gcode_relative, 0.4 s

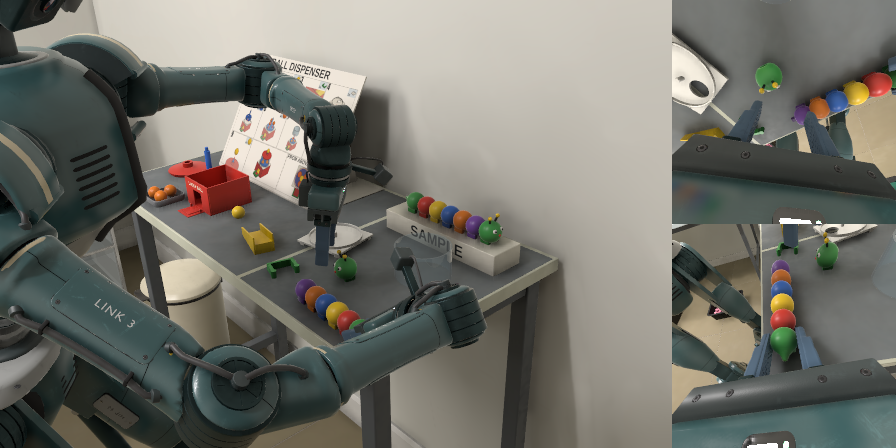R 438 -3 23, -51 67 -53, 80 60 1, 33. L 391 162 76, -11 1 -99, -17 -99 0, 60. Base. Camera 406 -790 574, 0 90 -43, 100 -3 -5

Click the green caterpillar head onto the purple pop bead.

T1 G91 G1 X0.0 Y0.0 Z0.0 A0.0 B0.0 C0.0 S0.0
T2 G91 G1 X18.5 Y15.0 Z5.7 A0.2 B3.7 C24.7 S59.6
